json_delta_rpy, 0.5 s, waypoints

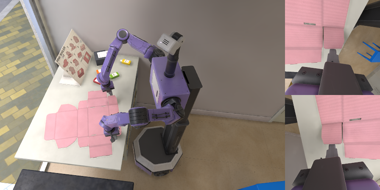R 424 -192 65, -20 -2 -98, 98 6 -21, 0. L 424 197 64, -20 3 -98, -98 7 21, 0. Base. Camera 409 857 1394, -14 -60 -79, -98 17 5

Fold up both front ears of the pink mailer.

{"right": {"position": {"x": -1.3, "y": 63.9, "z": 4.7}, "rotation": {"roll": 1.2, "pitch": -3.2, "yaw": -1.4}}, "left": {"position": {"x": -0.4, "y": -65.6, "z": 5.6}, "rotation": {"roll": -1.6, "pitch": -3.0, "yaw": 1.2}}, "base": {"forward": -0.1, "left": 0.0, "turn_left": 0.0}}
